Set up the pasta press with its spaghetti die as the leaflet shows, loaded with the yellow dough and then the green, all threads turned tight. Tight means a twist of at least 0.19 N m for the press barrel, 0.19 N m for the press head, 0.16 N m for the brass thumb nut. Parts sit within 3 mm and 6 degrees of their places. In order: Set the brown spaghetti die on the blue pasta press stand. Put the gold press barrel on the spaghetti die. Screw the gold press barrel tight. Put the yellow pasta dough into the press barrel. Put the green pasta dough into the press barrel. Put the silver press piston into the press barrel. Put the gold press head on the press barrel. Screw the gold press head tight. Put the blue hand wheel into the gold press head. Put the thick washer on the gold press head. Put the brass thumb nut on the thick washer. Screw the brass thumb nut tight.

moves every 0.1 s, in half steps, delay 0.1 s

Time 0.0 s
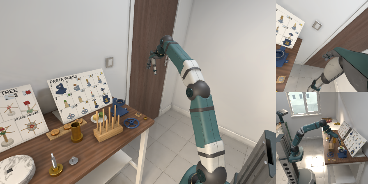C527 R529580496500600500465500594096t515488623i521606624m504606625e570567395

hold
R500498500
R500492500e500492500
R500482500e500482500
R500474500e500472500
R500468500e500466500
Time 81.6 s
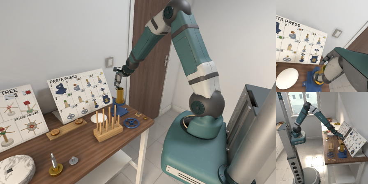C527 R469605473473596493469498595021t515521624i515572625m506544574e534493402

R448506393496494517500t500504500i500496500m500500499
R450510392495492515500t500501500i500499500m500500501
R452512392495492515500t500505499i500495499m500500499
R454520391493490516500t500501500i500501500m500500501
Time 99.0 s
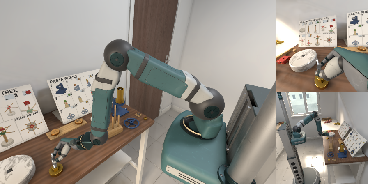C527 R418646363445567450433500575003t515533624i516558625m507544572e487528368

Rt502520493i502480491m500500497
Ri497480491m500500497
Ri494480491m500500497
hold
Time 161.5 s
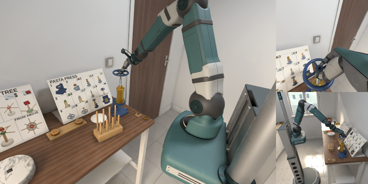C527 R477582487443582506508498600012t515527624i515564625m507545563e544487396

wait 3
R500506502498502500500
R501516504496504501500
R501520504
R500520502498502500500
R500518500
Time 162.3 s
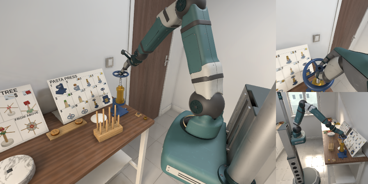C527 R477585487443582506509500600012t515527624i515564625m507545563e543488397

R502516498
R500512500
R500508500
R500506500
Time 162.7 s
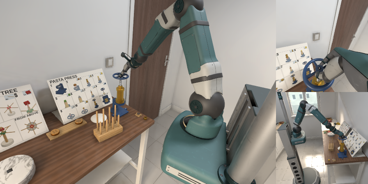C527 R477588487443582505510500600012t515527624i515564625m507545563e542489399

hold
Rt501516496i502487496
hold
R500502500
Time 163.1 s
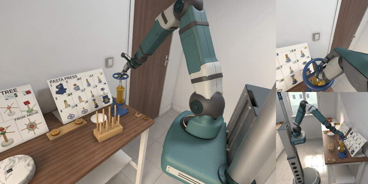C527 R477588487443582506510500600012t515527624i515564625m507545563e542489399

R500490500
R500476500
R500464500
R500466498
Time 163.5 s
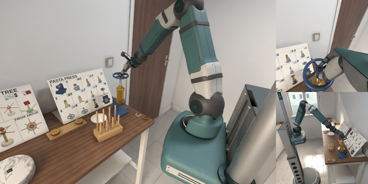C527 R477586487443582505510500600012t515528624i515565625m507545563e543488398

R500478498
hold
hold
hold
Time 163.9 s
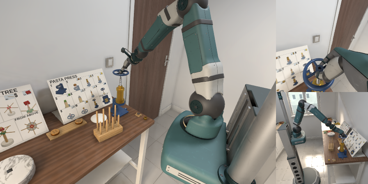C527 R477582487443582505510500600012t515528624i515565625m507545563e544487396

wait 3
R500508502
R500518502
R498522502
R500520500
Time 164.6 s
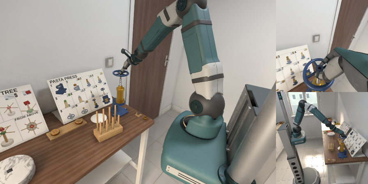C527 R477583487443582505510500600012t515528624i515565625m507545563e544487397

R500518498
R502514500
R500512500
R500510500
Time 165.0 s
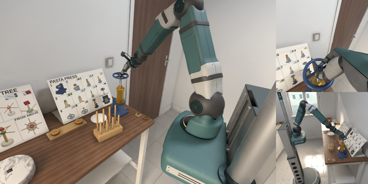C527 R477587487443582505510500600012t515528624i515565625m507545563e542489399

hold
hold
hold
R500482500
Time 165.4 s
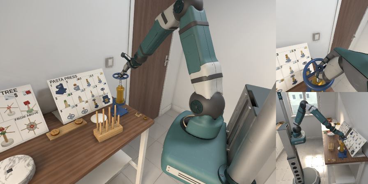C527 R477588487443582506510500600012t515528624i515565625m507545563e542489399

R502460498
R511450485
R524464468
R533512454
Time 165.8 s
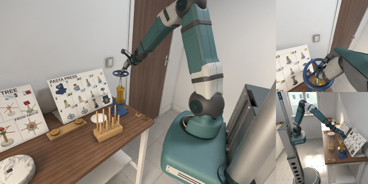C527 R478582486443582505510500600012t515528624i515565625m507545563e545486395

R538562449500502500500
R539590446
R538594447
R542604440
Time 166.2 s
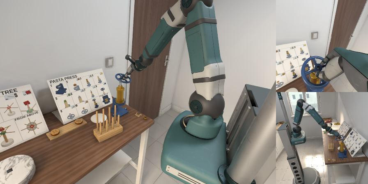C527 R485590477442581507511499599008t515533623i516567625m507545563e546485393

R539600446t501504499i501493498
R531602456
R526604461t499493504i498507504m500499512
R520580471t499495504i498506504
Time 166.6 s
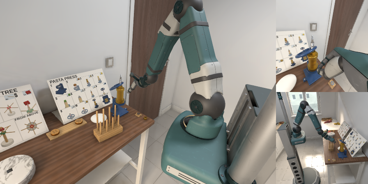C527 R493612466443582506511500599000t516541621i517553622m507545563e541491402

R511540485500500500500t499498503i499503503
Rt500504500i500496500
Rt500506500i501494500
R500500500t500505500i501494500
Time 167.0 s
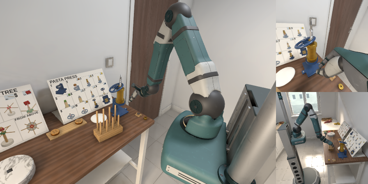C527 R495622462443582507511500599000t515538625i516558626m507544574e537496409

Ri501495500
Rt500508497i501492497m500500499
R496490499502496498500t501506497i501494497
R487470499503490493500t500495500i499505500
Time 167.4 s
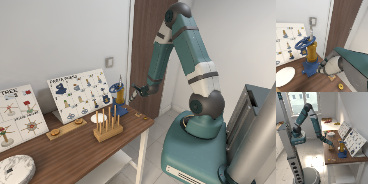C527 R495622462443582506511500599000t515542625i517553626m507544574e537496409

R475448497503482487500t500482500i499517500
R463428498504476481500t500477500i499522500m500500501
R453418500505468474500
R442418505503462469500
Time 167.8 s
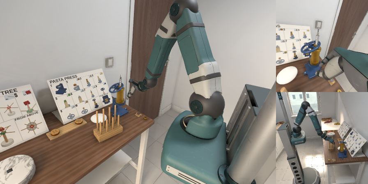C527 R491613462450587502499497600012t515528625i516567626m507544574e540490400

R431432513503458465500
R426454524502454463500
R427476539502456463500
R430494556501458465500
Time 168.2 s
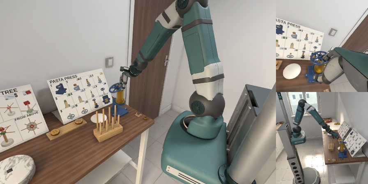C527 R479599464474596493469498595026t515518624i515576625m507544575e542486393

R443506566501462469500
R459514566501472475500
R474514557500480482500
R483512545499486488500
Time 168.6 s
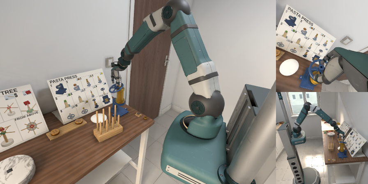C527 R468600477500599490445508583026t515518624i515576625m507544575e532495403

R488508529500492492500
R495504513
hold
hold
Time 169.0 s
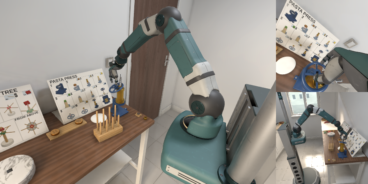C527 R465602484507599489440513579026t515518624i515576625m507544575e529501409

hold
R500502500500500500500
hold
R502502502
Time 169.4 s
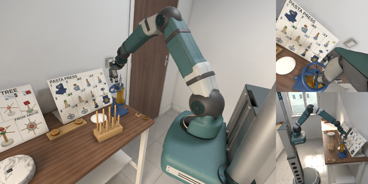C527 R466602484507599489440513579026t515518624i515576625m507544575e529500409

hold
hold
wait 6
R500498500
hold
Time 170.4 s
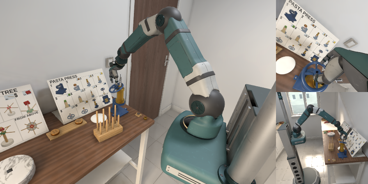C527 R466602484507599489440513579026t515518624i515576625m507544575e529501409

R500498500
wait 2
R504512501500502502500
R508524500500504502500
R509528502500504502500
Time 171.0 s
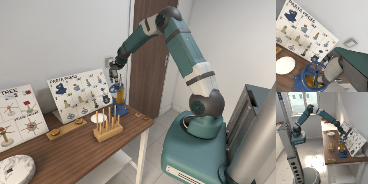C527 R466602484506599490441512580026t515518624i515576625m507544575e529501409

R509524504
R509520504
R509516502500502500500
R504510501
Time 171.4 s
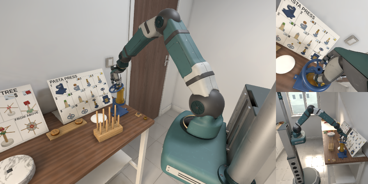C527 R468608484506599490442512581026t515518624i515576625m507544575e529502411

hold
hold
hold
Rt500505500i500495500
hold
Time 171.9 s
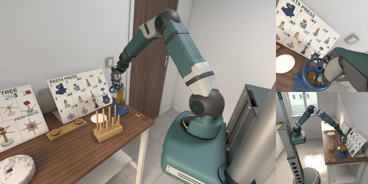C527 R468609485505599490443512581026t515518624i515575625m507544575e528502411

Rt500505500i500495500
Rt500504500i500495500
Rt500503500i500495500
Rt500503500i500495500
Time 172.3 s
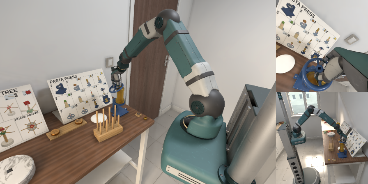C527 R468609485505599490443512581017t515524624i515569625m507544575e528502411

Rt500503500i500495500
Rt500504500i499500500
Rt500502500i500496499m500500499
Rt500507498i501490497m500500497
Rt501513496i502484495
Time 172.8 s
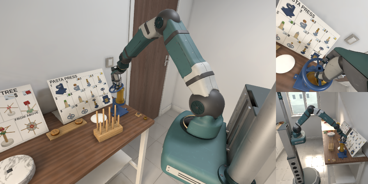C527 R468609485505599490443512581013t515527624i515566626m507544574e528502411

Rt501515496i502484495m500500497
Rm500500497
Rt501515496m500500497
Rm500500497
Rm500500497
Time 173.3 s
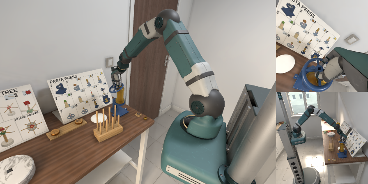C527 R468609485505599490443512581012t515527624i515565625m507544570e528502411

hold
R500496500m500500497
R500486500
R502476502m500500497
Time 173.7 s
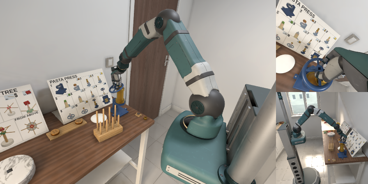C527 R468609485505599490443512581012t515527624i515565625m507544566e529502411

R504470501
R504462501
R504452501m500501499
R502444502
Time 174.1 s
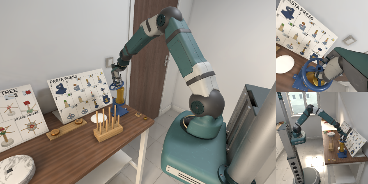C527 R469603485505599490443512581012t515527624i515565625m507544563e530500409

R502440500
R502440500
R500438500
R500442500
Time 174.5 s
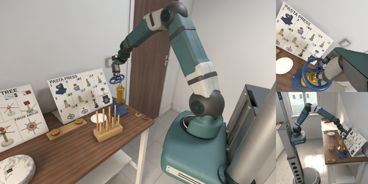C527 R469591485505599490443511581012t515527624i515565625m507545563e533496405

R500452500
R500468500
hold
hold
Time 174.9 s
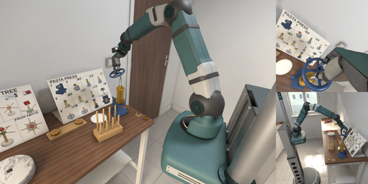C527 R469581485505599490443511581012t515527624i515565625m507545563e535493403

R500500500
hold
hold
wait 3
R519494484501510506500
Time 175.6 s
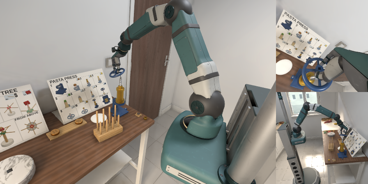C527 R469581485505599490443512581012t515527624i515565625m507545563e535493403

R541490464501520512500
R560484448500526518500
R569486440500530520500
R571502440498532521500
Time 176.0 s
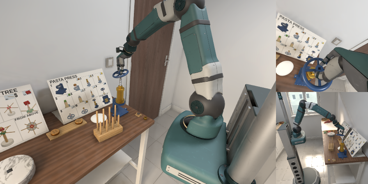C527 R478579477494599490454506589012t515527624i515565625m507545563e542487395

R567524442498532521500
R559554450498530521500
R552582458498528521500
R545598464498524519500
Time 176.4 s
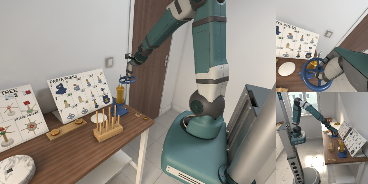C527 R490587465476597493475501597012t515527624i515565625m507545563e551481384

R542602466498522517500
R539604471499520515500
R532606477499516513500
R523610483500512508500
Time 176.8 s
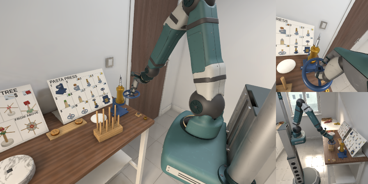C527 R498608459463593497491499600012t515527624i515565625m507545563e547484391

R514612489499508506500
R509612494
R505612497
R504610499
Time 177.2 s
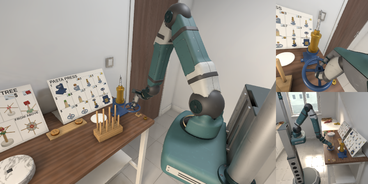C527 R500632456460592499496500600012t515527624i515565625m507545563e537497410

R504604499
R504588499
R504570499
R502548500
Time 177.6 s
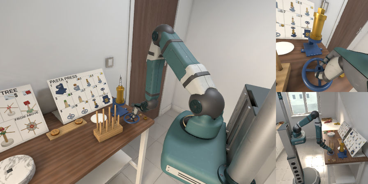C527 R501653456460592499496499600012t515527624i515565625m507545563e529516424

R502534500
R500524500
R502520500
R500512500
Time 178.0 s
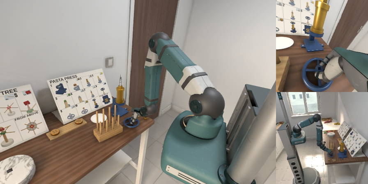C527 R501660456460592499496499600012t515527624i515565625m507545563e526525429

R500504502
hold
hold
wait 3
R504502499501512512500
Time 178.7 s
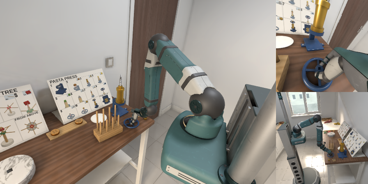C527 R501661456460592499496499600012t515527624i515565625m507545563e526526429

R506502499499522523500
R505502497500524527500
R503504497502522526500
R503504497504520526500
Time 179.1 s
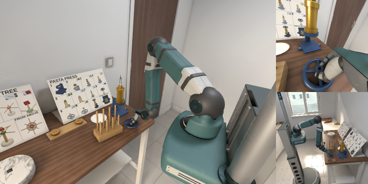C527 R501661456447585505509500600012t514527624i515565625m507545563e526530431

R504504499504518526500
R504504499506516525500
R503504497506514525500
R503504497506514525500
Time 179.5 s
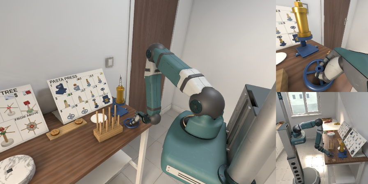C527 R501661456433573515522500598012t514527624i515565625m507545563e525537434

R504504499507510521500
R500502500502500502500
R497498503496490480500
R498498502494490481500
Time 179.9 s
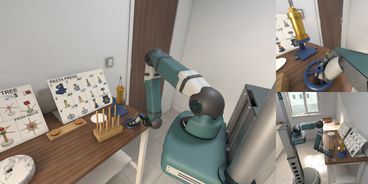C527 R502661456429568519525499597012t515527624i515565625m507545563e524543435

hold
R500500500
hold
hold
R498478500500500500500
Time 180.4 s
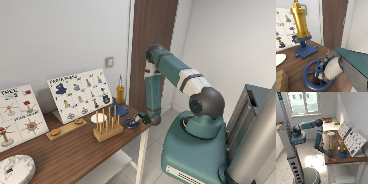C527 R502661456433573515522500598012t515527624i515565625m507545563e524539434

R498452502
R496424509
R495408513
R492396520
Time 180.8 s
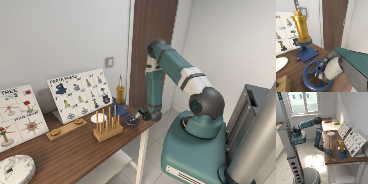C527 R501653457433573515522500598012t514527624i515565625m507545563e526529431

R491390523500502500500
R491386524
R491388523
R489388525
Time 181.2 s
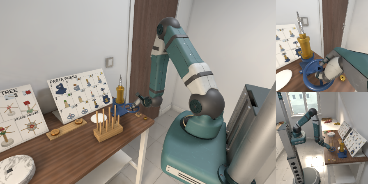C527 R500630461433573516523500597012t514527624i515565625m507545563e534506419

R487388525
R487388525
R488388527
R486388530
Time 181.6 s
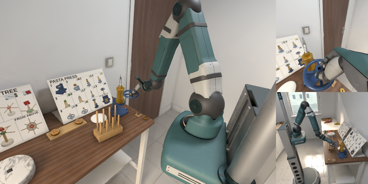C527 R497607467433573516523500597012t514527624i515565625m507545563e544489401

R483392534
R476402548502500500500
R466416559
R454442563500498500500
